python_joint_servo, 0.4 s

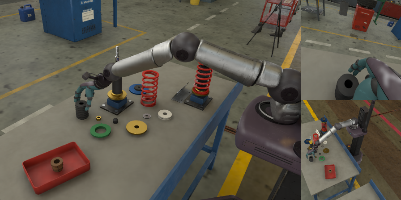R joints -16 78 -14 45 31 17 15, 822 178 810, 10 36 -93, 96 -27 0, 70, tips 15 4 124, 24 89 126, 7 89 126, -10 40 66, -22 39 59. Torso joints 694. Base. Camera 65 869 1502, 42 -72 -55, -84 -54 7
arm.servo_j([-0.281, 1.364, -0.242, 0.782, 0.534, 0.293, 0.266])
arm.gripper.move(0.070)
arm.move_thumb(0.015, 0.004, 0.124)
arm.move_index(0.024, 0.089, 0.126)
arm.move_middle(0.007, 0.089, 0.126)
arm.move_ring(-0.010, 0.040, 0.066)
arm.move_little(-0.022, 0.039, 0.059)
torso.move(0.694)
base.move(0.000, 0.000, 0.000)

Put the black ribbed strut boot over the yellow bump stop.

arm.servo_j([-0.281, 1.373, -0.242, 0.775, 0.535, 0.289, 0.268])
arm.gripper.move(0.063)
arm.move_thumb(0.015, 0.010, 0.124)
arm.move_index(0.024, 0.084, 0.126)
arm.move_middle(0.007, 0.083, 0.126)
arm.move_little(-0.021, 0.040, 0.059)
